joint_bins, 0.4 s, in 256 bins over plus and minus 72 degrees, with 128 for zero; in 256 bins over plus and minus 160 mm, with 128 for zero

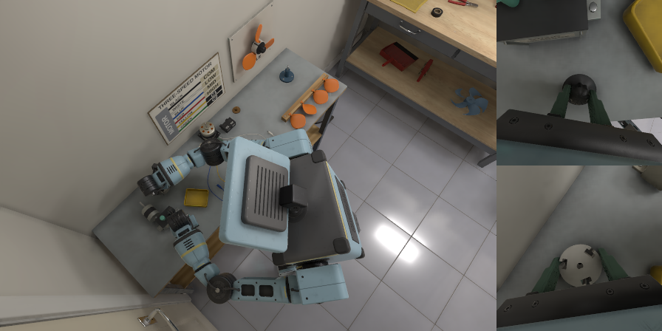R joints 94 22 -64 54 -134 103 115, 646 -306 21, -1 -34 -94, -100 0 1, 67. L joints 100 -3 -82 65 -106 91 -3, 527 -65 18, 0 0 -100, -94 -35 0, 32. Torso joints 430. Base. Camera 251 244 1406, -3 -39 -92, -99 14 -3

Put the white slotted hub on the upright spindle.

129 129 128 130 129 130 128 132 129 129 129 130 129 129 131 0 128 128 128 128
